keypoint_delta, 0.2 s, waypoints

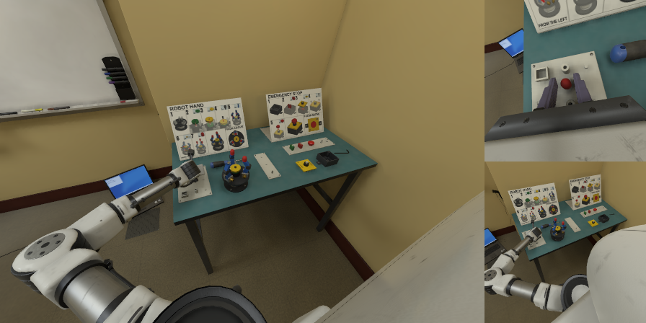R -250 576 578, -25 71 66, 94 0 35, 32. Base. Head -26 41. Camera 1457, 0 65 76, 100 0 0

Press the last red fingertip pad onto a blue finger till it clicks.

R499509501500500500500500500 E501500
